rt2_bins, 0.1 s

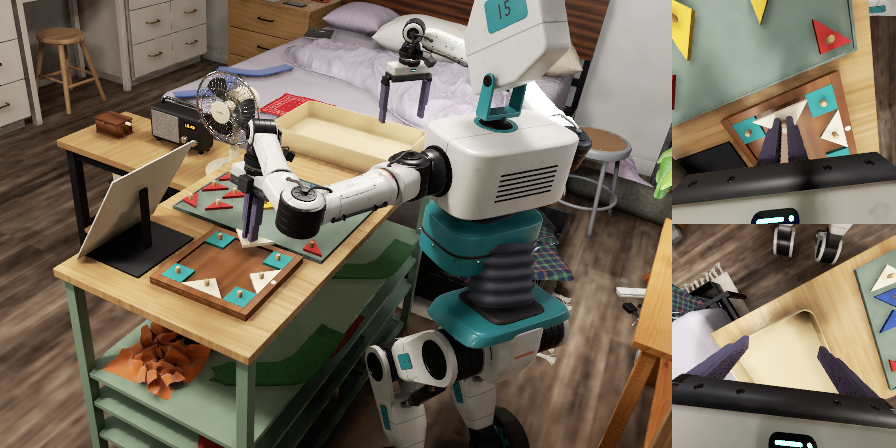R 544 -70 961, 0 0 -100, 0 100 0, 128. L 251 530 842, -5 12 -99, -93 -37 0, 10. Base. Camera -965 1003 1687, 74 -43 -52, -46 -89 8

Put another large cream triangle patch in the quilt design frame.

0 128 128 128 128 128 128 0 128 129 122 128 128 128 254 128 128 128
